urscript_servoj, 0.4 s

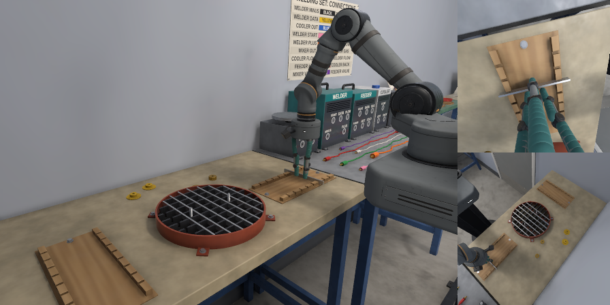R joints 48 -52 38 118 -7 28 57, 493 -94 29, 0 0 -100, -87 -50 1, 28. Torso joints 792. Base. Camera -124 810 440, 72 -63 -30, -66 -75 -1
servoj([0.8430, -0.9145, 0.6635, 2.0639, -0.1280, 0.4851, 0.9984])
rq_move(200)
set_torso([0.792])
set_base([0.000, 0.000, 0.0000])

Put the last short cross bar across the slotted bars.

rq_move(254)
set_base([0.000, 0.000, -0.0001])
